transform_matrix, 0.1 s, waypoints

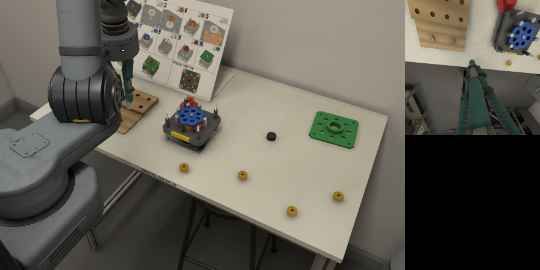R 464 123 154, 0 1 -100, 78 -63 -1, 11. Base. Camera -147 -461 781, 63 36 -69, 49 -87 0
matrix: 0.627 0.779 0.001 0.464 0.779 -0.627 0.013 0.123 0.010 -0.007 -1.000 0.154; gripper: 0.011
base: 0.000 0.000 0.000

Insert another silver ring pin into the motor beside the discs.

matrix: 0.628 0.778 0.000 0.497 0.778 -0.628 0.003 0.013 0.003 -0.002 -1.000 0.167; gripper: 0.007
